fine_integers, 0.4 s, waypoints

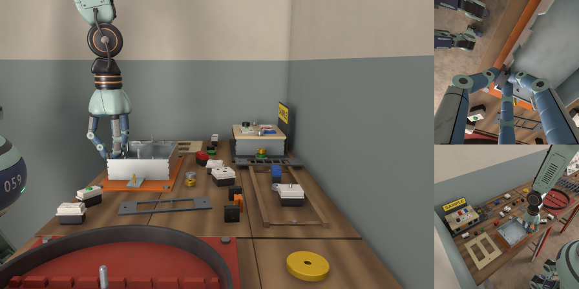R 282 52 65, 0 1 -100, 100 -9 0, 9, tips 0 -20 149, 7 5 147, -7 5 146. Base. Camera 464 -718 271, 8 97 -24, 100 -8 0
28156,5183,6539,-23144,-21148,-33,910,0,-1977,14863,731,531,14745,-702,537,14637,0,0,0

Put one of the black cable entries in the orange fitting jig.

28135,5215,6385,-23133,-21136,-17,1666,0,-2379,14763,1031,730,14745,-1006,739,14627,-15,-12,-1
